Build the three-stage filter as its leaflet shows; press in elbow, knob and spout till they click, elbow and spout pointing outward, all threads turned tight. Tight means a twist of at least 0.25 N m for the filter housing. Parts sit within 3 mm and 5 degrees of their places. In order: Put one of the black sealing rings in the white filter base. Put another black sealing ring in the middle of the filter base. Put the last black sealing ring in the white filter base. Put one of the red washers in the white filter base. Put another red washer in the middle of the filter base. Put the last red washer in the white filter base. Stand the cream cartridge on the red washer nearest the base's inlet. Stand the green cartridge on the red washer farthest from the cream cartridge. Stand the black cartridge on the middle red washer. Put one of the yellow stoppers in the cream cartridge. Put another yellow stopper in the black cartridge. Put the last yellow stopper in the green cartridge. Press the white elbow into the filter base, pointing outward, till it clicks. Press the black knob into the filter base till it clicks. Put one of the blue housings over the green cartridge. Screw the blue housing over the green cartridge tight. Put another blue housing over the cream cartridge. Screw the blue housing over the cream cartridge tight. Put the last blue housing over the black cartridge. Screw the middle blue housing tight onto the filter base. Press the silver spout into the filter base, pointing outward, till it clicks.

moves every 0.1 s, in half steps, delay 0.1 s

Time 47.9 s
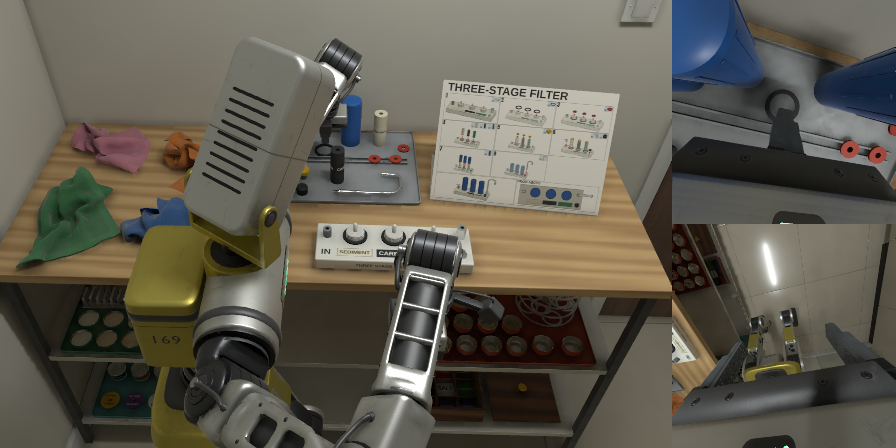C544 R534693380500600500497500400110e510651313 L502759604500595531600500501000e508660532

hold
L500500500500500500540
L500500500500500500540
L500500500500500500540
L500500500500500500530
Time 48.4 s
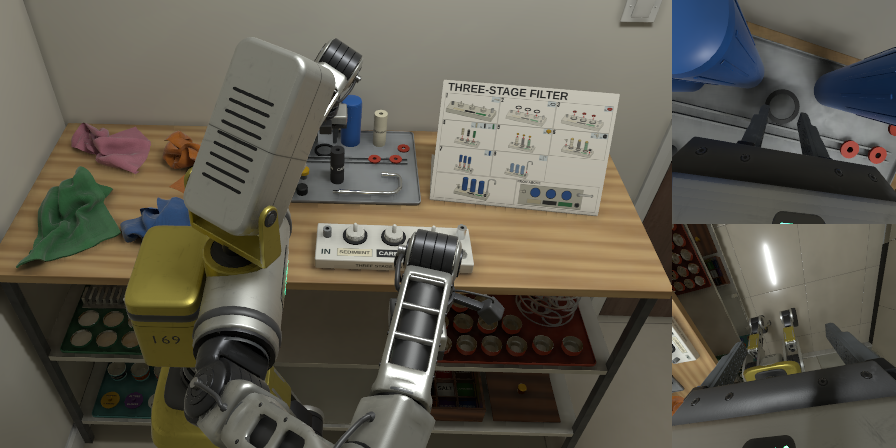C544 R534693380500600500497500400110e510651313 L502759604500595531600500501055e508660532

hold
hold
L500504500
L499514506
L497526512498500501500
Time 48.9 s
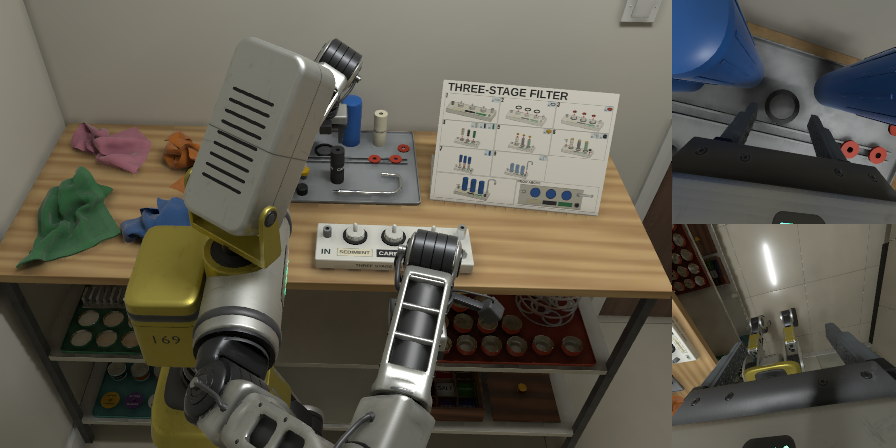C544 R534693380500600500497500400110e510651313 L502759604500595531600500501070e508661533

L496534515
L500536513
L499528508e486520515
L499518506e486510511
